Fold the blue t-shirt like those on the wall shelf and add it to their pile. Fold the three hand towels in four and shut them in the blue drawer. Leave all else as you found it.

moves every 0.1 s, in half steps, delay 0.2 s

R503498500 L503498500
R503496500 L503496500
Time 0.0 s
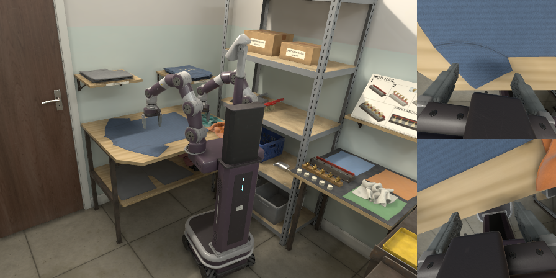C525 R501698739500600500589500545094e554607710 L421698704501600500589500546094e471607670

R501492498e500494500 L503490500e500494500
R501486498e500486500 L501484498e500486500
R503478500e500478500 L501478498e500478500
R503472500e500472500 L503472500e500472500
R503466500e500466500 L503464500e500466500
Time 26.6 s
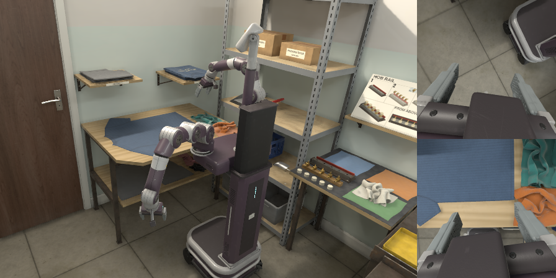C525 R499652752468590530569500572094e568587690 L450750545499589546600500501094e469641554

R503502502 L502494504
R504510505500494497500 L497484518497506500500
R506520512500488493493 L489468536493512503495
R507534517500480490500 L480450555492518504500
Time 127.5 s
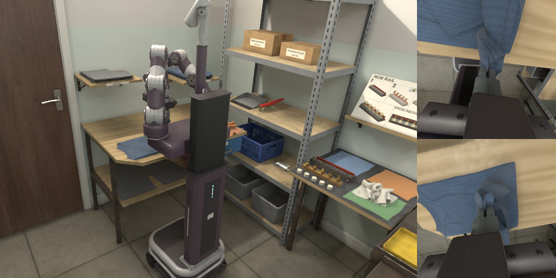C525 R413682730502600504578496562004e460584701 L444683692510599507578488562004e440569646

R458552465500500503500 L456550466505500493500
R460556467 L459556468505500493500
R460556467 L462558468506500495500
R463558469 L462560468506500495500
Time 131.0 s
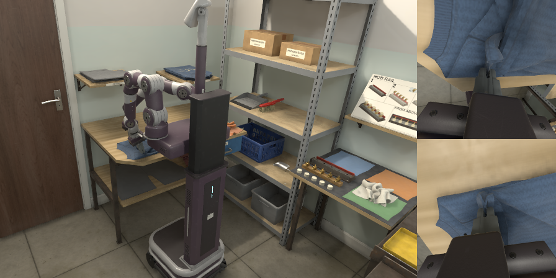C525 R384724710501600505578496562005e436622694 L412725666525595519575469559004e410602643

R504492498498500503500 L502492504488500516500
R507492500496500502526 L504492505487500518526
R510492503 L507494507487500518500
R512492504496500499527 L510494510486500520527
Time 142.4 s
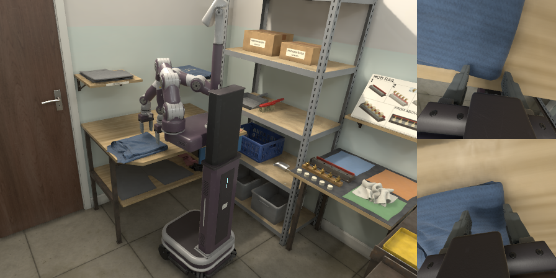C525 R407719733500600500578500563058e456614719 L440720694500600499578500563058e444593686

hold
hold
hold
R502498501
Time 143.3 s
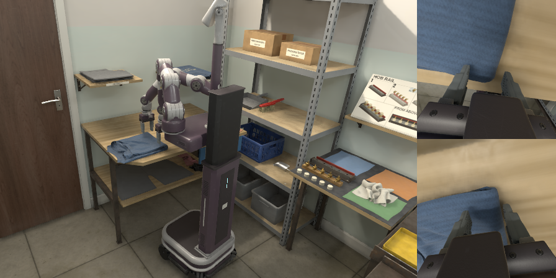C525 R407719734500600501578500562058e456614719 L440720694500600500578500563058e444593686

R503518500501500498500 L500518500503502500500
R503528500502502497500 L503528500504502498500
R503534500503502495500 L504534498503502495500
R504536501503500495500 L501536498503500495500
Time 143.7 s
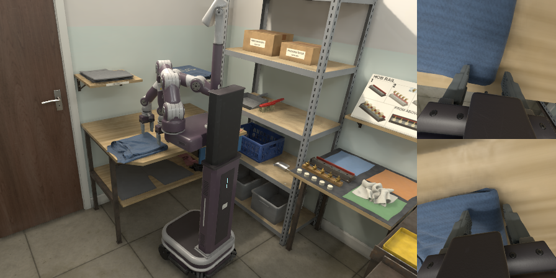C525 R407723734501600501578498562058e455617719 L440724695501600501578498562058e444597684

R504536501503500495500 L500534500505500496500
R506530499 L500528500505500496500
R504520498503500500500 L503518500
L503512500
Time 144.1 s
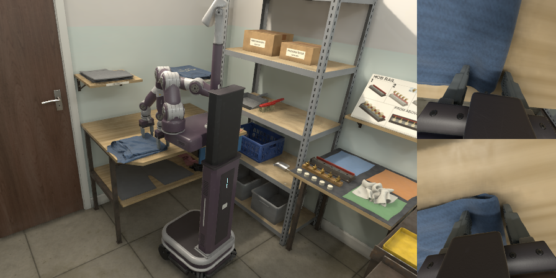C525 R408730734505600503579494561058e453624719 L440731694504600504578494562057e443604681

R504512501
hold
R506510499501500496500
hold
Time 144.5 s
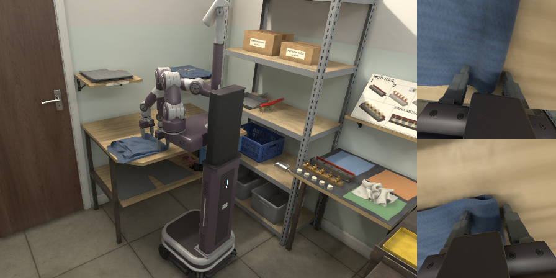C525 R408730734503600504579495562058e453624719 L441731694503600504579495562058e443604681

hold
hold
R502510497501500496493 L500512500501500496493
R501510496500500497486 L497512498501500496486
R501510496 L497510498
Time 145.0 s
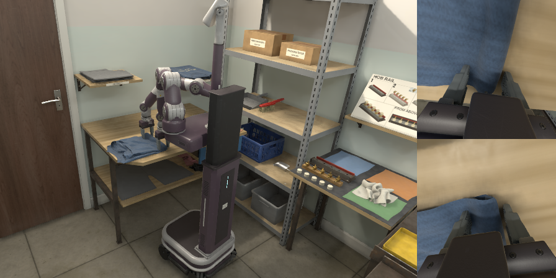C525 R407730734504600504579495561051e453624719 L440731694503600503579496561051e443605682

R502510497500500497490 L498510499502500497490
R501510496501500498490 L497510498501500498490
R502510497501500498494 L497510498501500498493
R501510496 L495510497
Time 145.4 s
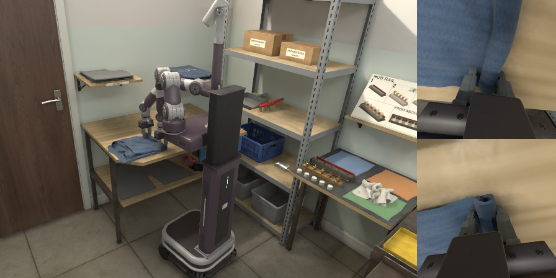C525 R406730733503600503579496561034e453625719 L439731694503600503579496561034e443604681

R501508496500500497490 L495510497500500497490
R498510496 L495510497
R498510496498500499493 L498510496500500500492
R498508496 L496510495500500500500
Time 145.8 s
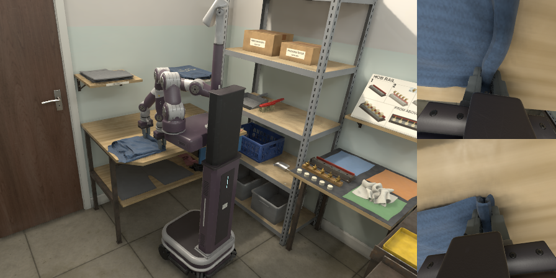C525 R406730732503600503579496561020e452625718 L439731693503600503579495562020e442605681

R498510496500500500493 L495510494500500500493
R497510493 L495510494
R497510493500500500495 L493510493497500500495
R496510495499500502495 L493510493497500500495
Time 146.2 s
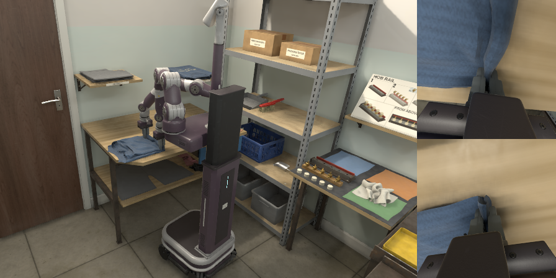C525 R405730732503600503579496562011e452626718 L438731693503600504579496562010e441605679

R496510495497500500495 L493510493
R496510495
hold
hold
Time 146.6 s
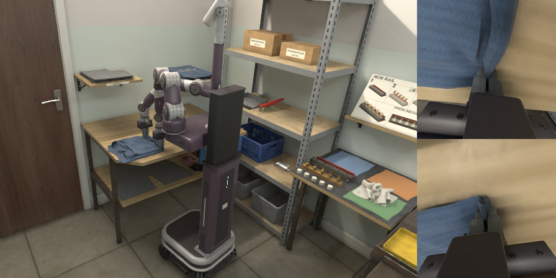C525 R404730731503600502579497562010e452626718 L437731692503600503579496562008e440605680

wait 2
R500508497 L498508496
R500500497e500496500 L498502496e499500504
R500490497e498484499 L499490494e500490503
R498476499e498474499 L498478496e500478503
R501462498e500462500 L500464497e500466503
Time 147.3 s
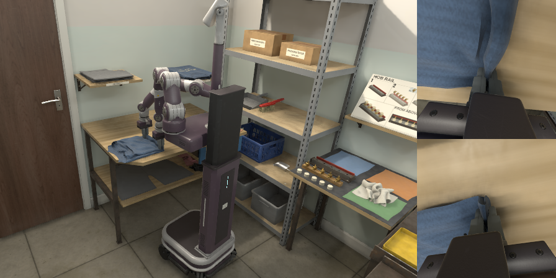C525 R404729731503600502579497562010e452625717 L437730692503600503579496562008e440603680

R503452500e500452500 L504452498e502454501
R503442500e500446500 L504442498e500446503
R503440500e503446500 L503440500e500442503
R503450500e503454500 L500450500e498452503
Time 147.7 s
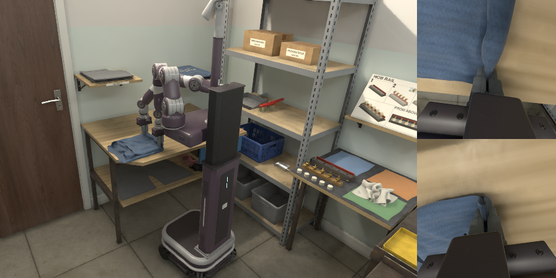C525 R404721731503600502579497562010e452615717 L437722691503600503579496562008e441594680

R503458500e500462500 L501460498e499462504
R500460500e500464500 L501462498e500464503
R500460500e500464500 L503462500e500464503
R503462500e500464500 L504462498e500464503
